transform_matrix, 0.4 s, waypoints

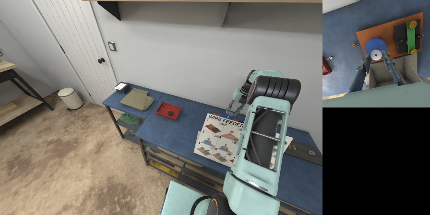R 674 -115 963, 0 0 -100, -4 -100 0, 39. Base. Camera -4 165 1544, 65 26 -71, 37 -93 0
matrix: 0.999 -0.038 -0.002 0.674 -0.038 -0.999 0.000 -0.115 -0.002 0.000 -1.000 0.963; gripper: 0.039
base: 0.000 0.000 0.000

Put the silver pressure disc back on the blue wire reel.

matrix: 0.999 -0.037 0.002 0.674 -0.037 -0.999 -0.004 -0.115 0.002 0.003 -1.000 0.953; gripper: 0.030
